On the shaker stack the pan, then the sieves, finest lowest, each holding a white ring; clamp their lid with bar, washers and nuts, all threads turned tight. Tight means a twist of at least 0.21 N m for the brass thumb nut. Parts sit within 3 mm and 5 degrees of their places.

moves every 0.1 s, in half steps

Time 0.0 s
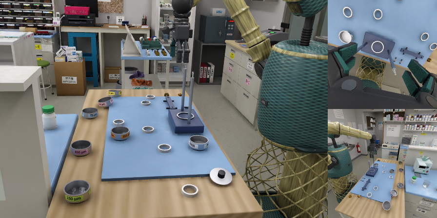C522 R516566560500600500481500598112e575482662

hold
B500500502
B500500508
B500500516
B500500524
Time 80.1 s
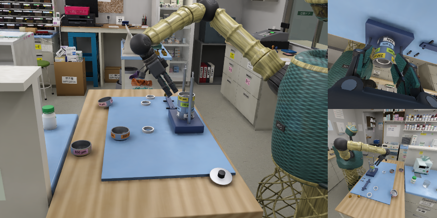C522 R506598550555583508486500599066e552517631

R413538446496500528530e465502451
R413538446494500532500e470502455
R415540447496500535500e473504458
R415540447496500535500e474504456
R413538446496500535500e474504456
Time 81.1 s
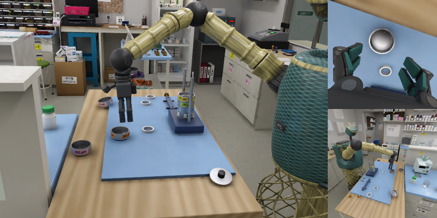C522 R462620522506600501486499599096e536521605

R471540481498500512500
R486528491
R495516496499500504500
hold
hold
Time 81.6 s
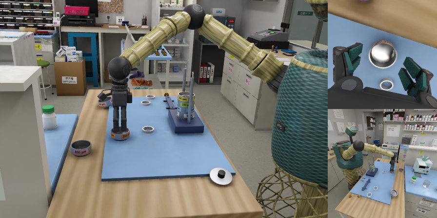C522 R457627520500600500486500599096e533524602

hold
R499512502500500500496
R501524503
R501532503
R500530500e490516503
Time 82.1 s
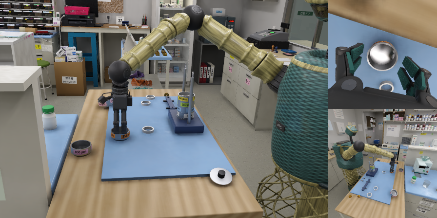C522 R458631520500600500486500599092e532525602

R500524500
R500518500
hold
R501502498
R501500498500502500475
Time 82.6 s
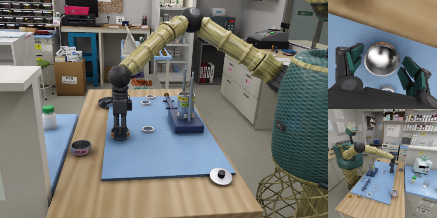C522 R457635520500600500486500599092e531527602

R500500500
R500498500500500500500
hold
R502496501
R504480501
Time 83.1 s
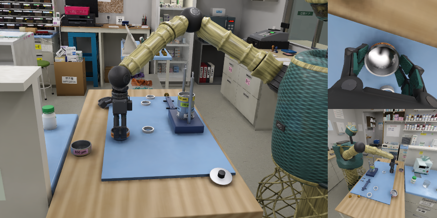C522 R457635520500600500487500599075e531527602

R509462504
R525444514
R541432526e539464544
R558428539e551462562
R572432548e559460569
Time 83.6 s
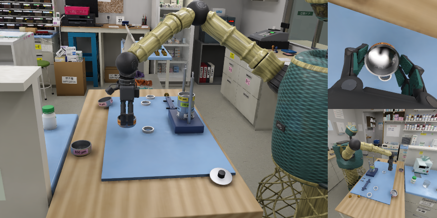C522 R466621526499600500487500599075e540519611

R578440553e565460571
R582444554e567466572
R582446554e569472573
R583446557e573476574
R583446557e574482575
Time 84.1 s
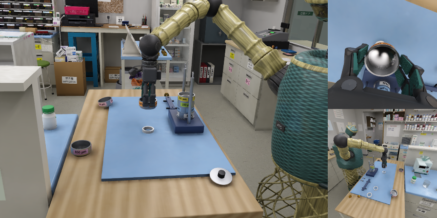C522 R487605540499600500487500599075e558510631

R586448556e575488573
R587452552e576494571
R587456548e575498567
R583466540e566502557
R574476530e555504546
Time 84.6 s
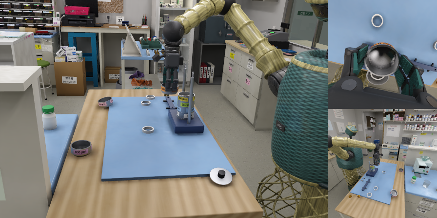C522 R508594553499600499487500599075e578509650

R556486517e537506531
R538494508
R518498503
hold
hold
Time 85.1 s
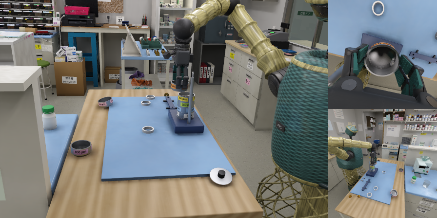C522 R519592557500600500487500599075e584510655

hold
R521502501500500504500
R539506504499500508500e519526535
R543512505498500510500e510548548
R530522505497500507500e496554544
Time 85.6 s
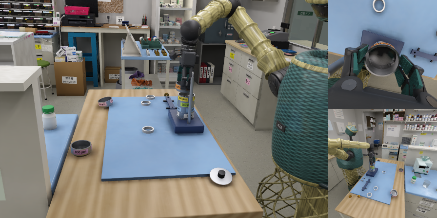C522 R525593557495600500487500599075e587515660

R515524501499500504500e489544528
R507516498e488530515
R505506498e493516506
R506502500
R506504500
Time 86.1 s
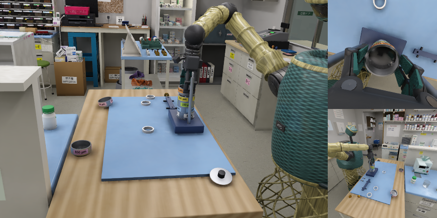C522 R528597558493600499487500599075e585522665

R503504499
R501506498501500496500
R499510497501500492500
R497512497500500489500
R496512499499500491500
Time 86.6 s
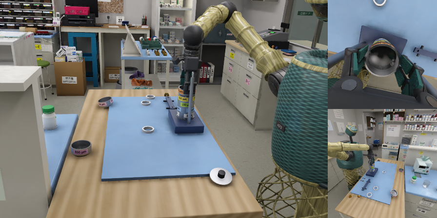C522 R528598557497600500487499599075e583521663

hold
R500500500501500498500
hold
hold
R500500500500500500510
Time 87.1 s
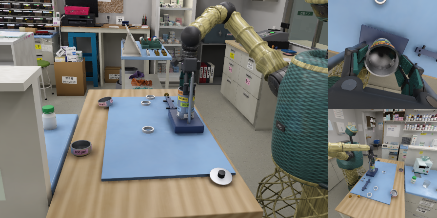C522 R527599557500600500486500599075e582521663

R500502500500500500509
hold
hold
R501490498
R498476499
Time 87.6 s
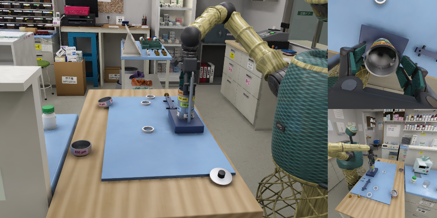C522 R527599558500600500486500599084e583521663

R484470496
R462474492e485490484
R438490488e468490471
R418508480e452488458
R417524471501500492462e434488443
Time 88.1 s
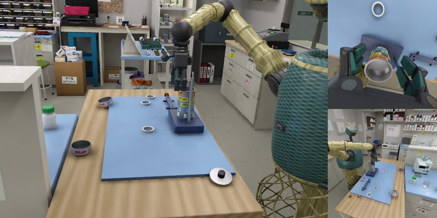C522 R515595555500600500486500599084e577518656

R428540464504500478500e418494429
R441550463506500468500e410504421
R449552464504500465500e412514422
R457550467503500465500e416522423
R461548468505500463500e417532424
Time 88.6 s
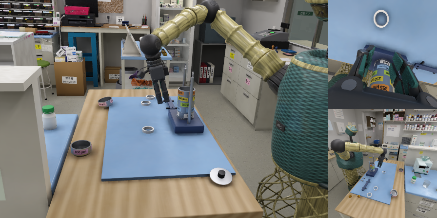C522 R499607546528596504487500599046e554520636

R461550468505500463500
R461552468505500463500
R466554472504500467500
R471554476504500472500
R480548484503500480500e454548457
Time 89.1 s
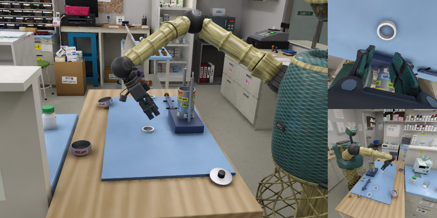C522 R489621538558581508487500599046e534532616

R488538491
R495524496
R501508498500500500500
hold
R500500500
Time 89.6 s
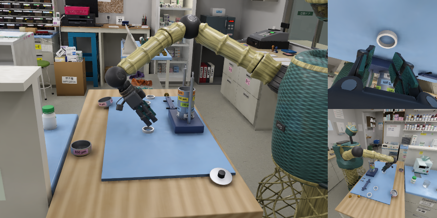C522 R487627537561579509486500599046e530536612

hold
hold
R501506498500500500462
R501514498
R502522501
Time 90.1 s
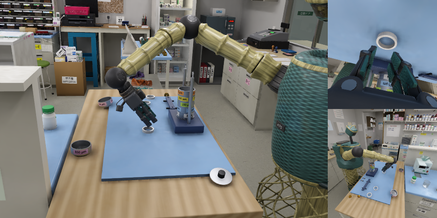C522 R487628537561579508486500599028e530537612

R502524501
R503524499
R501522498
R500516500
R500510500
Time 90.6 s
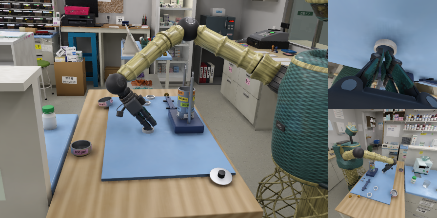C522 R488634537561579508486500599007e529539612

R501506498
R501502498499500502511
hold
R502498501500500500500
Re499508504
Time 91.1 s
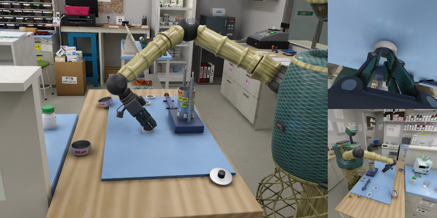C522 R488635537561579508486500599016e529539612

R500498500
R502484501
R504464501
R510444508
R516428515e527466525
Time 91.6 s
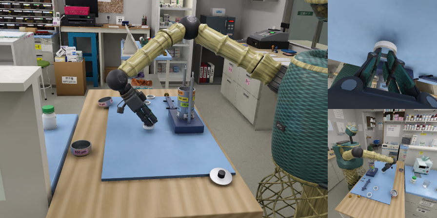C522 R489628538561579508486500599016e531536614

R523414524e535462537
R529408530e542458541
R534408534e546458543
R538408536e549462546
R541412539e551464547
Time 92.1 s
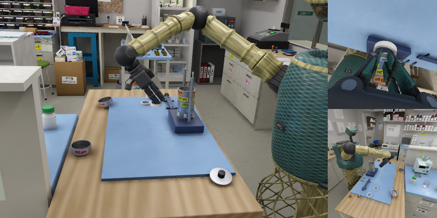C522 R496604546560579508487500599016e542525625

R543416540e551468545
R545428534e548472542
R547442528e543480540
R549466518e534488534
R551484513e529494530
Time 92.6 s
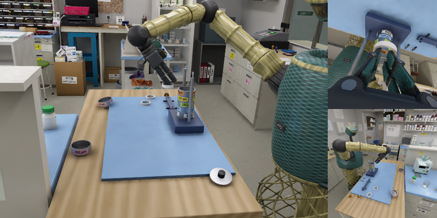C522 R509587555560579508487500599016e555519637

R563496509e532496533
R574500508e536498539
R576504509e535502539
R564510507e528504534
R541522505e514508520
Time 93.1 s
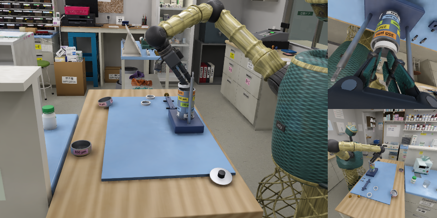C522 R527588557560579508486500599016e564519646

R518530503e502512511
R506532500
R501528498
R501516498
hold
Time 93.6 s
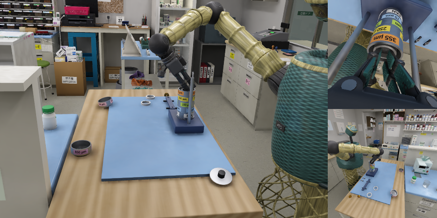C522 R529595558561579508486500599016e563521648

hold
R498504499
R496508499
R499508497
R501504498
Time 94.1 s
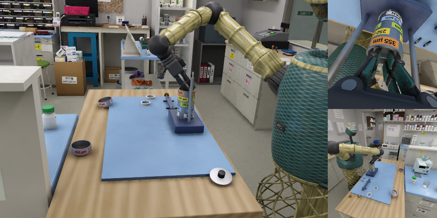C522 R529597558561579508486500599016e563521647

hold
R500500500500500500491
hold
hold
hold
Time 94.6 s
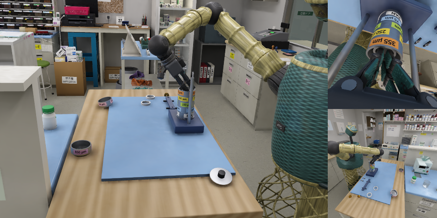C522 R529597558561579508486500599007e563522647

R501496498
R501482498
R499466497
R491458496e504490495
R478462496e497492490
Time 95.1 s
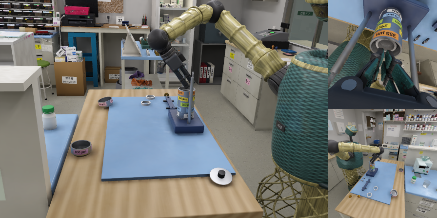C522 R527590557561579508487500599007e564520647

R452478497e482494478
R427492500500500500540e469500469
R410506513501500503540e466510472
R403518530500500504540e467518479
R404528545499500508540e474522490
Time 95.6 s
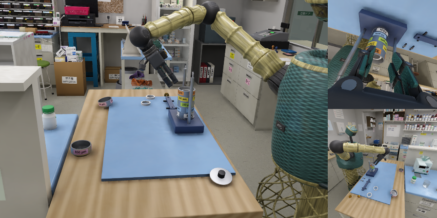C522 R506590561559580508487500599047e557521640

R406532552500500511540e478524496
R409534555500500513540e479526499
R409534555500500513533e480524497
R409532555499500515500e479524494
R409532554501498515500e478524492
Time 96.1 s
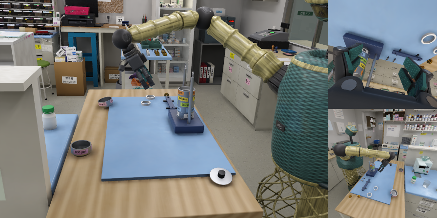C522 R481599576551586506487500599096e551528639

R409532555501498515500e476526491
R409534554499500515500
R409534554499500515500
R407534555501500515500
R407534555501500515500e470532482
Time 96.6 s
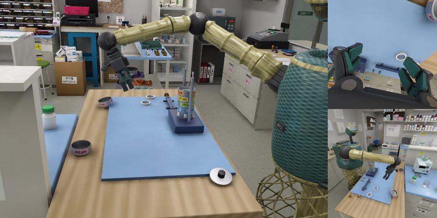C522 R456608591540591506487500599096e543534635

R409532555501500515500e468536482
R409534555501498515500e467536475
R409534554501498515500e464538470
R409536554501500515500e461544466
R414538553500500513500
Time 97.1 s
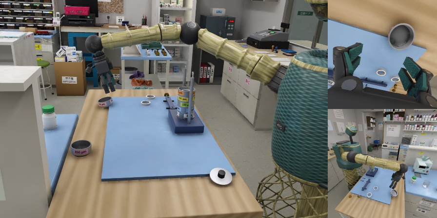C522 R432617605530595505487499599096e533545627

R429544548500500511500
R446546535501500509500
R470540523502500507500
R489530511
R499516504
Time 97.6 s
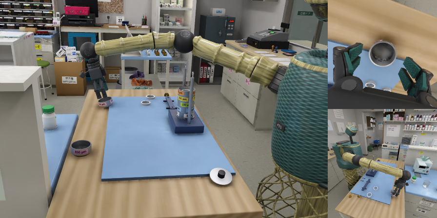C522 R422627613525597505487499599096e526556620

hold
hold
hold
hold
R500500500
R502506501500500500496
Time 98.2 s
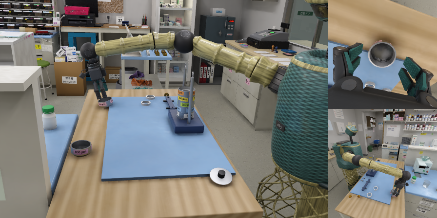C522 R422627613525597505487498599096e526556621

R506518500
R510528502
R510532502
R508528501
R506520500e506510513
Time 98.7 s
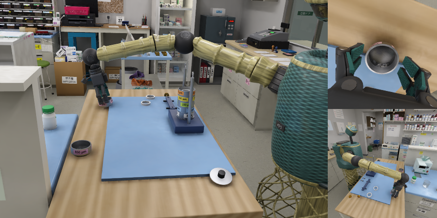C522 R424635613525597505487498599092e527557623

R504512500
hold
R503502499
R501500498500498500475
R501498498
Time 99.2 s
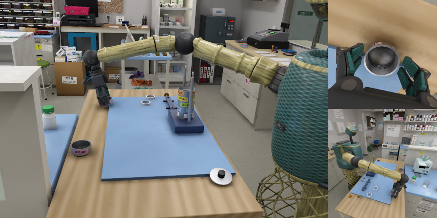C522 R424636614525597505486498599091e527558624

R501498498
hold
R501496498
R501482496
R504464491
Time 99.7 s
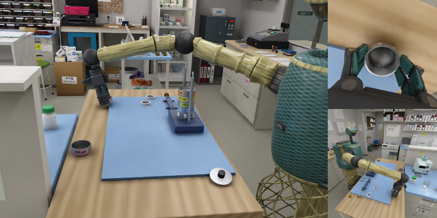C522 R424634613525597505486499599075e528558624

R516446480501500503500
R533436470500500504500
R554436458498500506500e544446548
R570442449498500506500
R578450446498500506500
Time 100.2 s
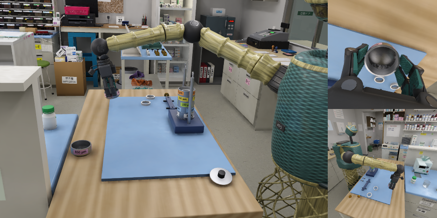C522 R437619603520598505486498599075e537544633

R581454443496500505500
R583458444497502503500e555464548
R585460444499500504500e551470545
R584462446498500506500e551472541
R583460444498500506500e549474535
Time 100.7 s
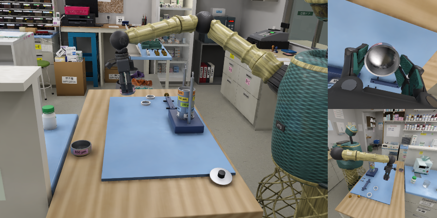C522 R459609588513599504486498599075e552533646

R584458442498500506500
R583460444498500506500
R583460444496500505500
R582460446496500505500e538482523
R583460444498500506500e535482520
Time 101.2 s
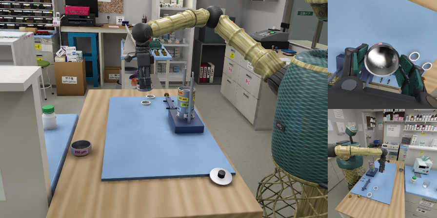C522 R481598574507600502486499599075e564527653

R583460444498500506500e534480513
R585460444499500504500e533478510
R586462447499500504500e531478508
R587464451499500504500e533478510
R586466458499500504500e533482510
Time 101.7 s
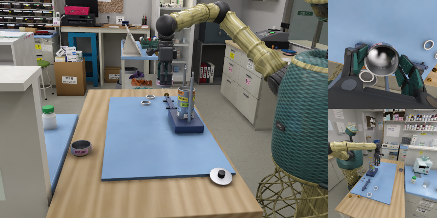C522 R502589561501600501486499599075e573521656

R580474468499500504500e531486514
R572482480e529492515
R553490490
R533496497
R515498499
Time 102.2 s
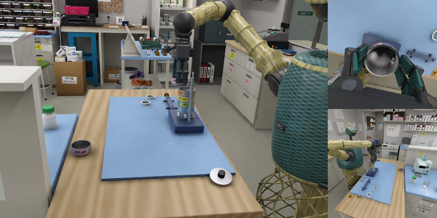C522 R519585556500600500486500599075e580518659

hold
hold
hold
R521502501499500504500
R539504504499500508500
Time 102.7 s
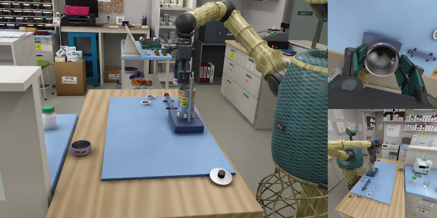C522 R522586557498600500487500599075e582519660

R543510505498500510500
R533518504499500508500
R515522499e503518516
R505518498e495512507
R503510499
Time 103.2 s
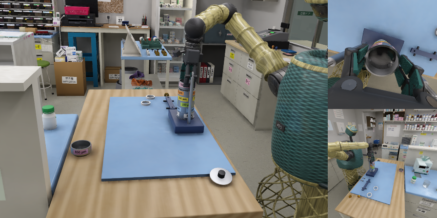C522 R527590557493600499486500599075e585522665

R506502500
R506500500
R504504500
R503506499500500496500
R503506497501500492500
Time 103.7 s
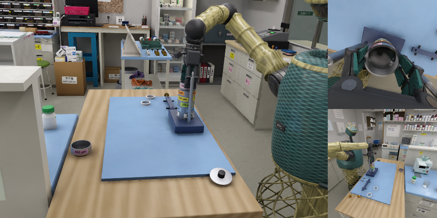C522 R528591558495600499486500599075e585523665

R501506496502500490500
R499506497501500492500
hold
hold
R498500499500500500500
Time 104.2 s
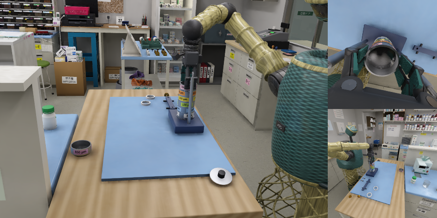C522 R528592557500600500486500599075e583522664

hold
R501502498500500500510
R501502498500500500509
hold
hold
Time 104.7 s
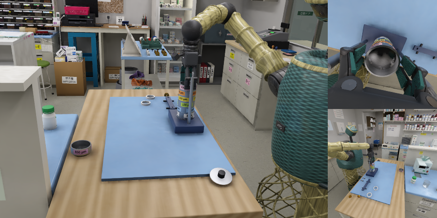C522 R528593557500600500487500599084e583522663

R500496500
R500484500
R494472498
R479472494
R456478492e481490482
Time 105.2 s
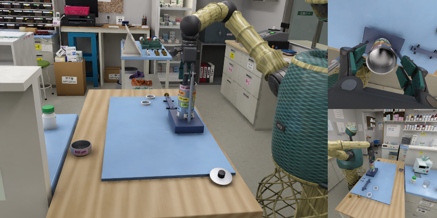C522 R525587557500600500487500599084e583520662

R433486490e469490474
R423492490500500500462e463488467
R430496488e465490468
R443500493501500498500
R453508510500500494500
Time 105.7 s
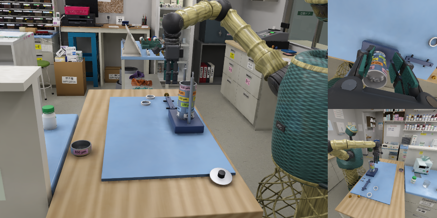C522 R507586555502600500487500599046e574517654

R457516529502500490500
R461528554501500485500
R463538571503500482500e485536518
R465544583504500478500e482542519
R466546585505500476500e484538515
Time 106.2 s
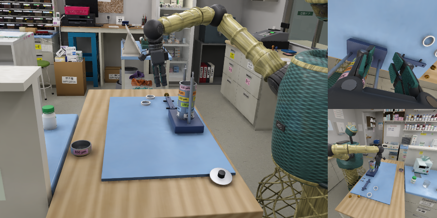C522 R496595572519598502487501599046e570525656

R470546587505500476500e483536511
R471544588505500474500e481532506
R471544588505500474500e478530500
R470546587505500474500e475530497
R470546587505500474500e472528494
